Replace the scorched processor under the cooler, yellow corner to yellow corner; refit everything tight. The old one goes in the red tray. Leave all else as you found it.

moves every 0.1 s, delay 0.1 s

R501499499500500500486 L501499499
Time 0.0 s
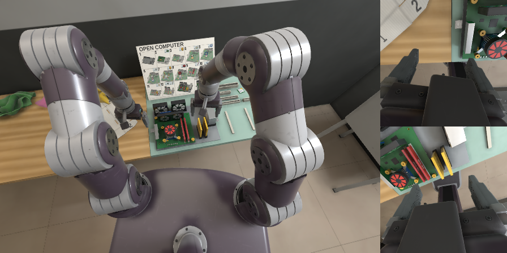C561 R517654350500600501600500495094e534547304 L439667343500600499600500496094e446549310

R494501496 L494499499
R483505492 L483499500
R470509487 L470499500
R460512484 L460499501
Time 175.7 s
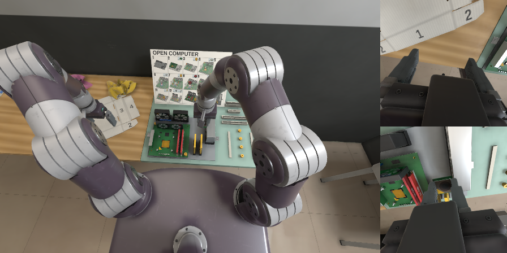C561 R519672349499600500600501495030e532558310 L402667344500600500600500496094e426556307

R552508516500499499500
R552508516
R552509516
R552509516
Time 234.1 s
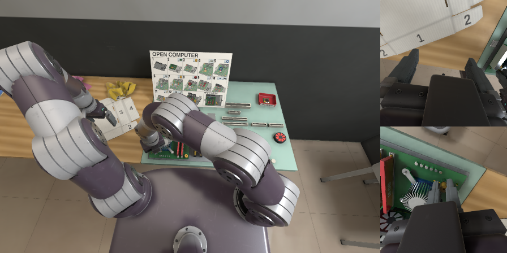C561 R460693321500600500408500461014e494580298 L402667344500600500600500496094e427555308

R501499499500556500500
R501499499500557500500
R501499499500557500500
R501499499500556499500
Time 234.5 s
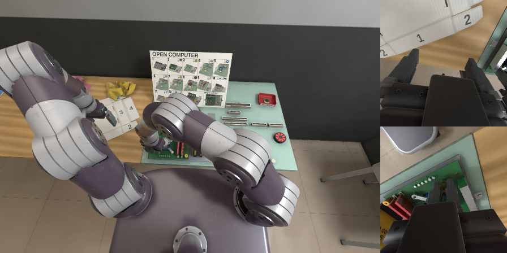C561 R460694321500600500409500543014e494580298 L402667344500600500600500496094e427555308

R501499499500556499500
R501499499500557500500
R501499499500557500500
R501499499500556500500
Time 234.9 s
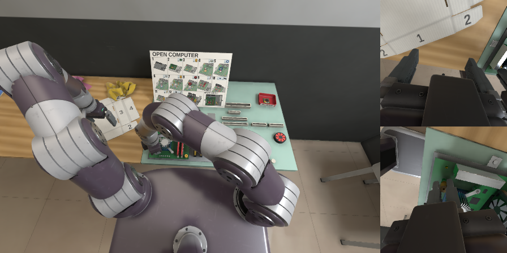C561 R460694321500600500471500596014e494580298 L402667344500600500600500496094e427555308

R501499499500556499500
R501499499500557499500
R501499499501557500500
R501499499501556500500
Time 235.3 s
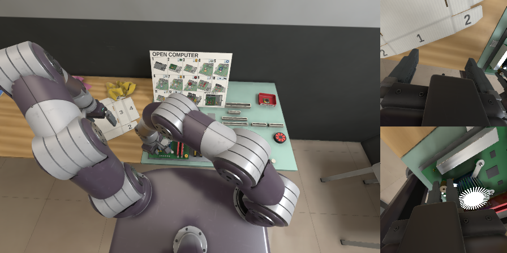C561 R460694321500600500560500580014e494580298 L402667344500600500600500496094e427555308

R501499499500556500500
R501499499500557500500
R501499499500557500500
R501499499500556499500
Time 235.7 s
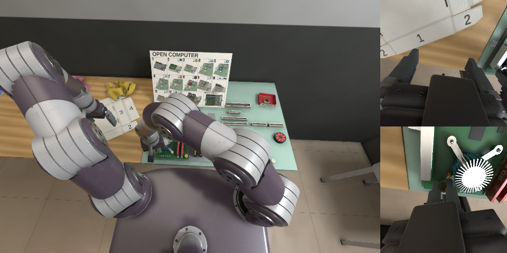C561 R460694321500600500600500508014e494580298 L402667344500600500600500496094e427555308

R501499499500556499500
R501499499501557500500
R501499499501557500500
R501499499500556500500
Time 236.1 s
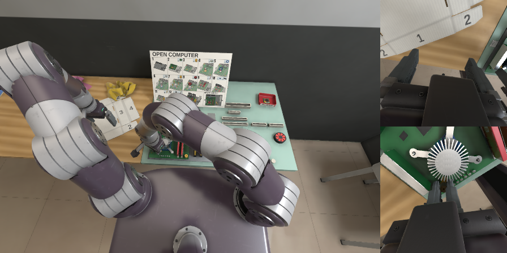C561 R460694321500600500580500439014e494580298 L402667344500600500600500496094e427555308

R501499499500556500500
R501499499500556499500
R501499499500556499500
R501499499500553500500
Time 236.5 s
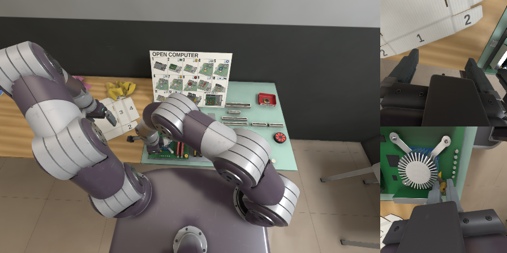C561 R460694321500600500509500400014e494580298 L402667344500600500600500496094e427555308

R501499499501534500500
hold
R501499499500502500500
hold
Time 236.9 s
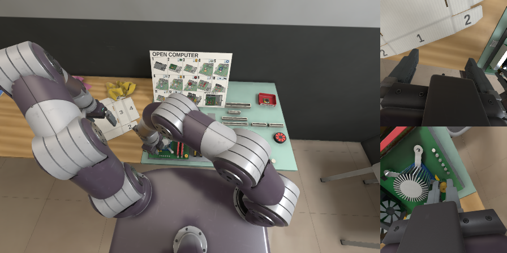C561 R460694321500600500459500409014e494580298 L402667344500600500600500496094e427555308

hold
R501499499500495500510
R501499499500487500507
R501499499500470500500
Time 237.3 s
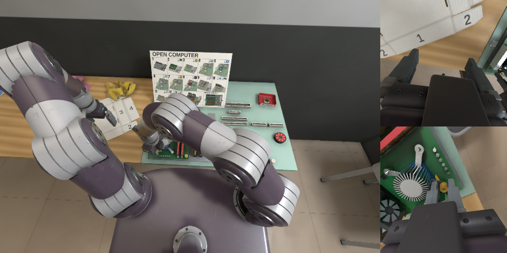C561 R460694321500600500467500406021e494580298 L402667344500600500600500496094e427555308

R501499499500454500500
R501499499500445500500
R501499499500443500500
R501499499499444501500
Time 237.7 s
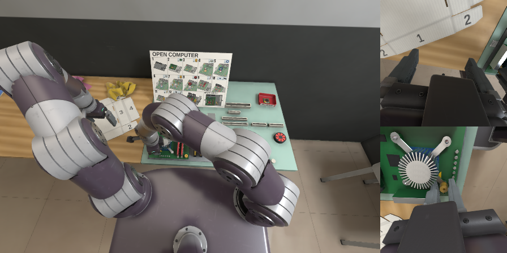C561 R460694321500600500540500409021e494580298 L402667344500600500600500496094e427555308

R501499499499444501500
R501499500500444500500
R501499499500443500500
R501499499500443500500
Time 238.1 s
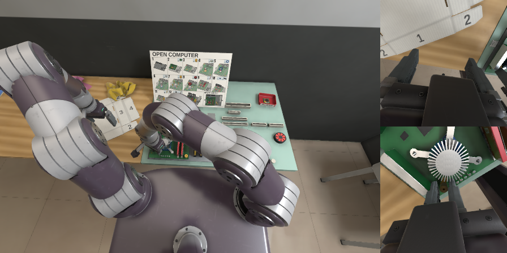C561 R460694321500600500595500469021e494580298 L402667344500600500600500496094e427555308

R501499499500444500500
R501499499500444500500
R501499499499444500500
R501499499499443500500
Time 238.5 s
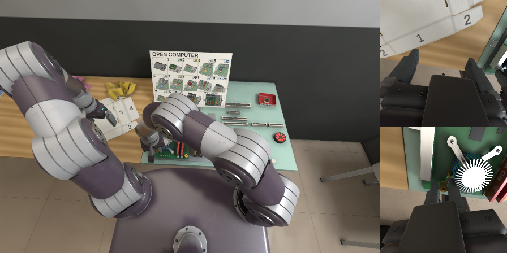C561 R460693321500600500592500540021e494580298 L402667344500600500600500496094e427555308

R500499499500443500500
R500499499500444501500
R501499499500444501500
R502499499500443500500
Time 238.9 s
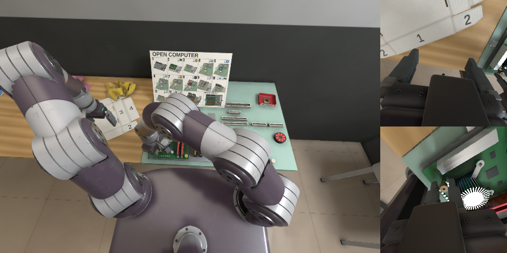C561 R460693321500600500522500598021e494579298 L402667344500600500600500496094e427555308

R501499499500443500500
R501500499500444500500
R501500499500444500500
R501499499500444500500
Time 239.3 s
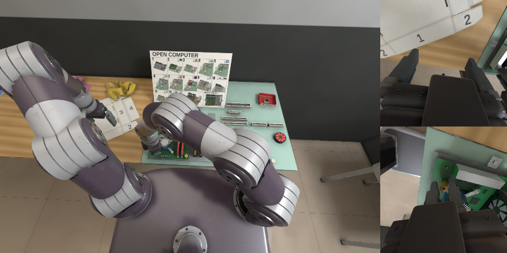C561 R460694321500600500451500587021e494580298 L402667344500600500600500496094e427555308

R500498499500443501500
R501499499500443501500
R501499499500444500500
R501499499500444500500
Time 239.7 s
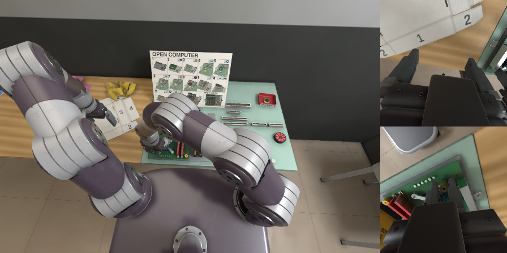C561 R460694321500600500402500521021e494579298 L402667344500600500600500496094e427555308

R501499499500444500500
R501499500500444500500
R501499499500448500479
R501499499500471501500
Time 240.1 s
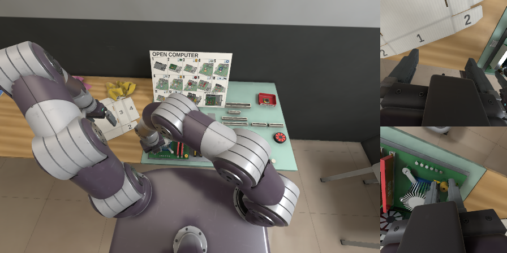C561 R460693321500600500418500443021e494580298 L402667344500600500600500496094e427555308

R501499499500499501500
R501499499500528500500
R501499499500547500500
R501499499500555500500
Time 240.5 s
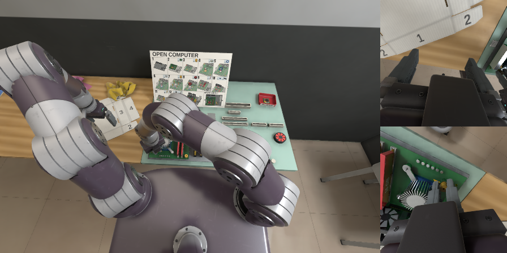C561 R460693321500600500408500461015e494579298 L402667344500600500600500496094e427555308

R501499499500557500500
R501499499500557500500
R501499500500556500500
R501499500500556499500
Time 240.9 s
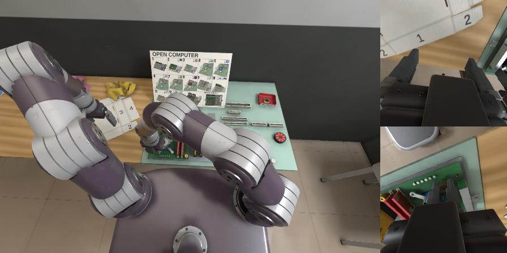C561 R460693321500600500406500533015e494579298 L402667344500600500600500496094e427555308

R501499500500557499500
R501499499500557499500
R501499499501556499500
R501499499500556499500
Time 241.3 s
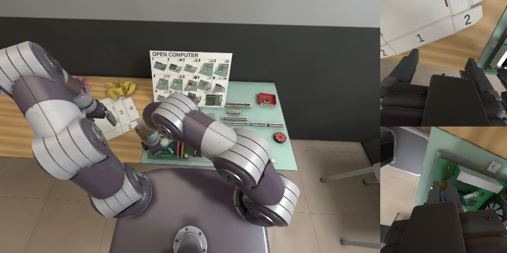C561 R460693321500600500471500596015e494580298 L402667344500600500600500496094e427555308

R501499499500556500500
R501499499500557500500
R501499499500557500500
R501499499500556500500
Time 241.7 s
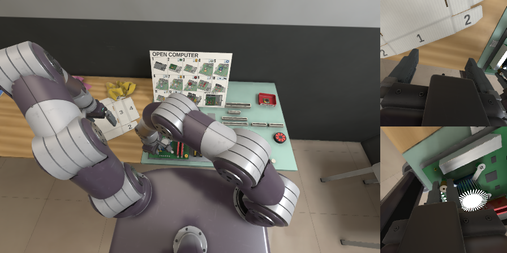C561 R460694321500600500543500590015e494580298 L402667344500600500600500496094e427555308

R501499499500556500500
R501499499501557499500
R501499499501557499500
R501499499500556500500
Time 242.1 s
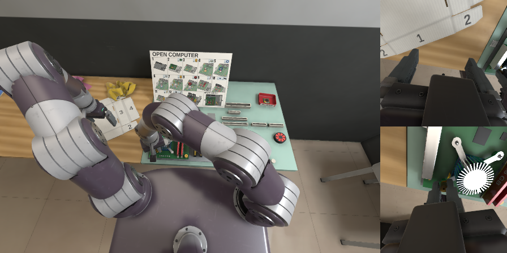C561 R460694321500600500598500519015e494580298 L402667344500600500600500496094e427555308

R501499499500556500500
R501499499500557500500
R501499499501557500500
R501499499501556500500
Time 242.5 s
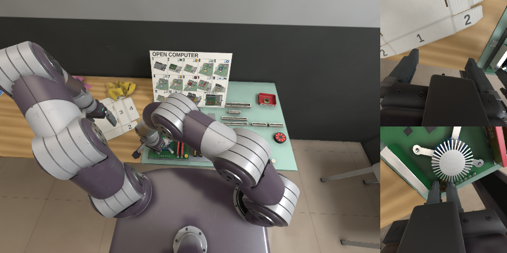C561 R460694321500600500580500439015e494580298 L402667344500600500600500496094e427555308

R501499499500556500500
R501499499500557500500
R501499499500557499500
R501499499500556499500
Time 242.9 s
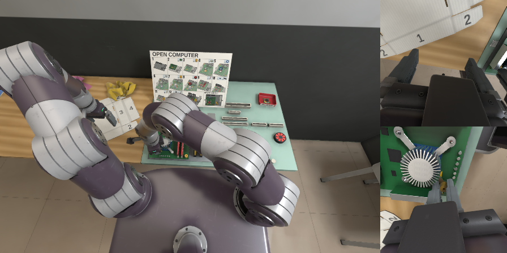C561 R460694321500600500508500400015e494580298 L402667344500600500600500496094e427555308

R501499499500552500500
R501499499500533500500
R501499499500513500500
hold
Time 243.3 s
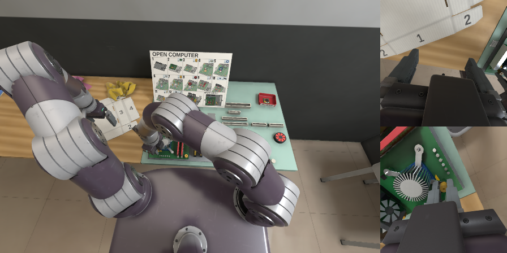C561 R460694321500600500460500408015e494580298 L402667344500600500600500496094e427555308

hold
R501499499500495500510
R501499499500487500506
R501499499500470500500
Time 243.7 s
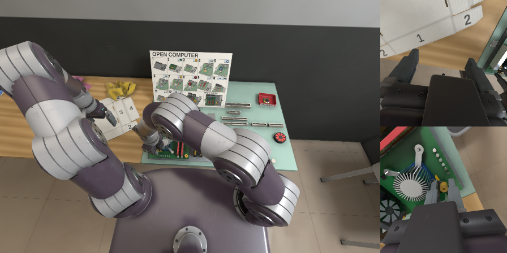C561 R460694321500600500467500406025e494580298 L402667344500600500600500496094e427555308

R501499499500453500500
R501499499500445500500
R501499499500444501500
R501499499500444501500
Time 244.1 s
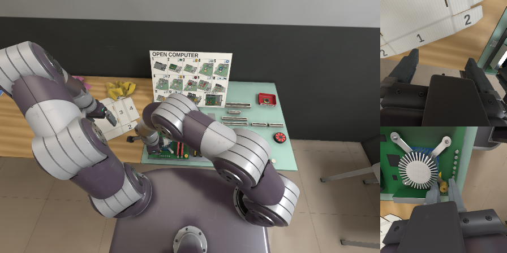C561 R460694321500600500540500408021e494580298 L402667344500600500600500496094e427555308

R501499499500444500500
R501499499500443500500
R501499499499443500500
R501499499499444500500
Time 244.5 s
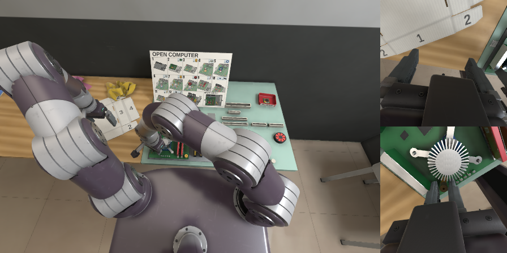C561 R460693321500600500591500459021e494579298 L402667344500600500600500496094e427555308

R501499500500444500500
R501499500500444501500
R500499499500443500500
R501499499500443500500
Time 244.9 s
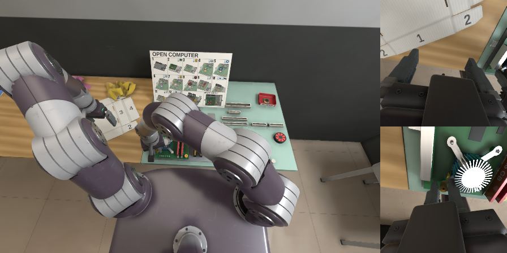C561 R460693321500600500587500549021e494580298 L402667344500600500600500496094e427555308

R501499499500444500500
R501500499500444500500
R501500499500444500500
R501499499499444500500
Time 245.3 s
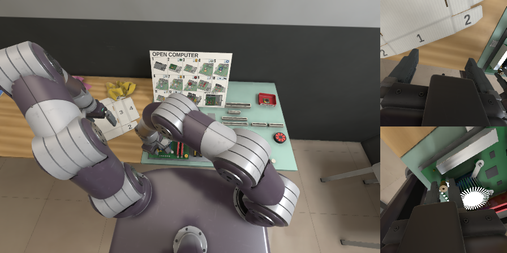C561 R460694321500600500522500598021e494580298 L402667344500600500600500496094e427555308

R501499499499443500500
R501499499500443501500
R501499499500444501500
R501499499500444500500
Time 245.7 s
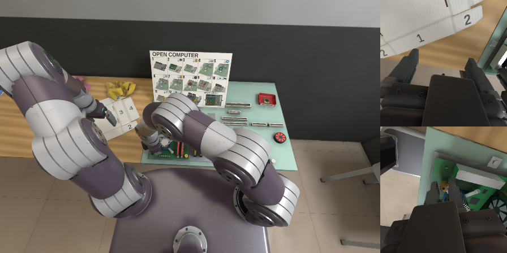C561 R460694321500600500451500587021e494580298 L402667344500600500600500496094e427555308

R501499499500444500500
R500499499500443501500
R500499499500443501500
R501499499500444500500
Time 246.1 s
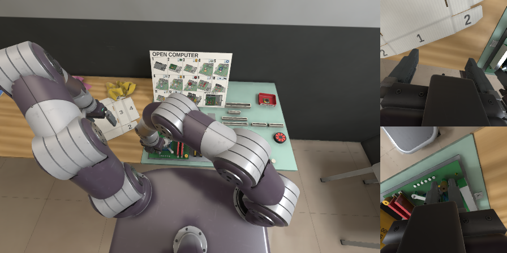C561 R460694321500600500402500521021e494580298 L402667344500600500600500496094e427555308

R501499499500448500479
hold
R501499499500500500500
R501499499500525500500
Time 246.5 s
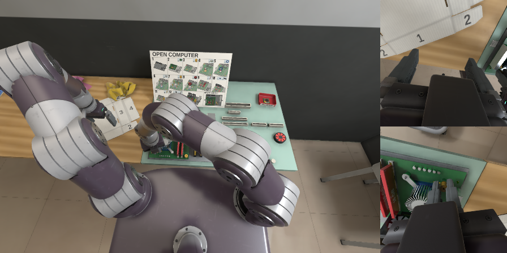C561 R460693321500600500406500467014e494580298 L402667344500600500600500496094e427555308

R501499499501543500500
R501499499501550500500
R501499499500551500500
R501499499500551500500
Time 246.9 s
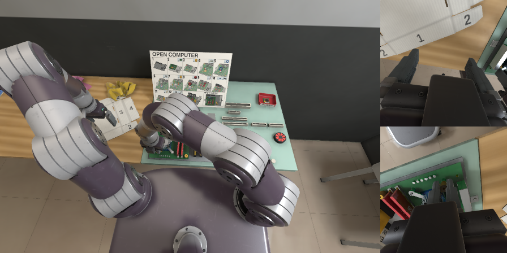C561 R460693321500600500404500527014e494580298 L402667344500600500600500496094e427555308

R501499499500551500500
R501499499500551500500
R501499499500552499500
R501499499500552499500
